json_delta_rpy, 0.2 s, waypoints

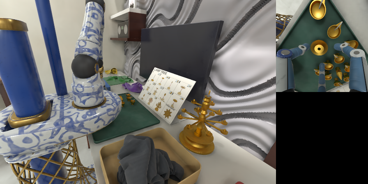R 166 284 850, 0 1 -100, 97 25 0, 75, tips 0 -46 146, 39 23 146, -40 23 146. Base. Camera -2 -592 1255, 45 80 -39, 88 -48 4

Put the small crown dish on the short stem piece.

{"arm": {"position": {"x": -0.8, "y": -6.3, "z": -13.0}, "thumb": {"thumb_x": 0.0, "thumb_y": -0.2, "thumb_z": 0.0}, "index": {"index_x": 0.2, "index_y": 0.1, "index_z": 0.0}, "middle": {"middle_x": -0.3, "middle_y": 0.1, "middle_z": 0.0}}}
